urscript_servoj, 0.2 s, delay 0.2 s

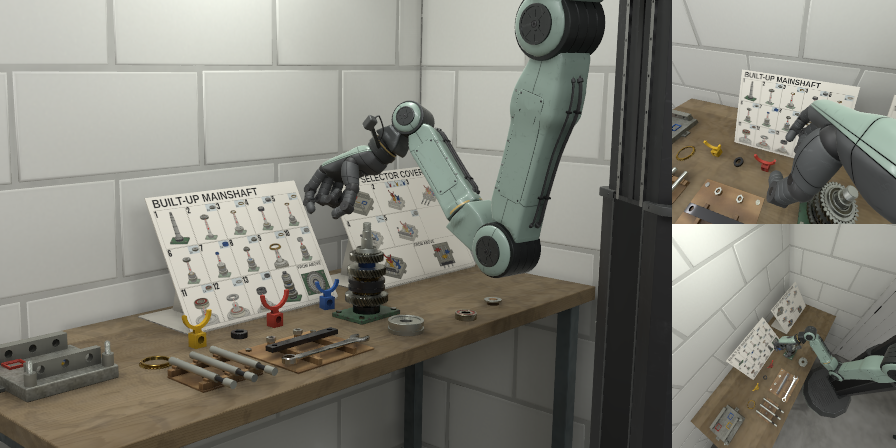R joints 62 9 127 29 -97 18, 434 -342 1061, 42 30 -85, 57 -82 -1, 37, tips 20 17 139, 20 94 138, 8 52 90, -13 48 80. Torso joints 710. Base. Camera 667 1478 1362, -14 -97 -17, -99 14 0
servoj([1.0746, 0.1516, 2.2230, 0.5033, -1.6860, 0.3171])
rq_move(174)
set_thumb([0.020, 0.017, 0.139])
set_index([0.020, 0.094, 0.138])
set_middle([0.008, 0.052, 0.090])
set_ring([-0.013, 0.048, 0.080])
set_torso([0.710])
set_base([0.000, 0.000, 0.0000])

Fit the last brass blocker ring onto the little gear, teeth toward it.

servoj([0.8340, 0.2171, 1.9671, 0.4859, -1.5167, 0.2142])
rq_move(179)
set_thumb([0.021, 0.019, 0.134])
set_index([0.020, 0.093, 0.136])
set_ring([-0.013, 0.049, 0.080])
